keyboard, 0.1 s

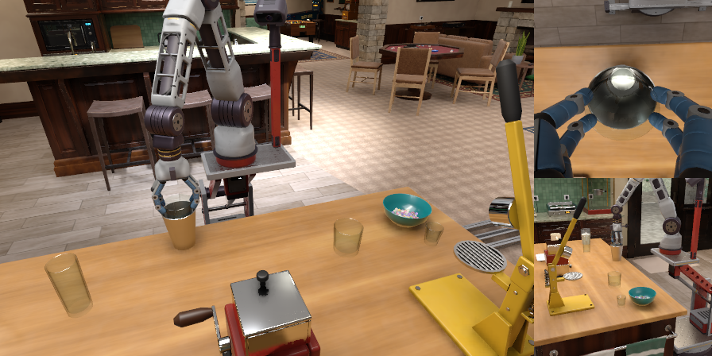R -272 526 820, -1 100 -1, 96 2 28, 68, tips 19 -43 146, 18 41 146, -18 41 146, -18 -43 146. Base. Camera 673, -1 48 88, 100 2 0

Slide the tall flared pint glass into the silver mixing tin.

> z5 thumb 0 -3 0 index 0 2 0 middle 0 2 0 ring 0 -2 -1
